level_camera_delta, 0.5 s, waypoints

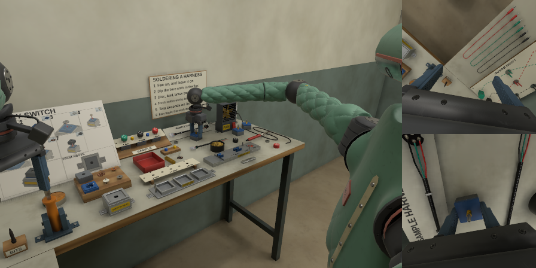R -29 507 1286, 0 100 0, 73 0 -68, 47. L -328 273 374, 0 100 0, -31 0 -95, 110. Base. Camera 535, 0 37 93, 100 1 0

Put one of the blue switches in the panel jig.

R495425473500503500490 L500500500500500500500 B500500500
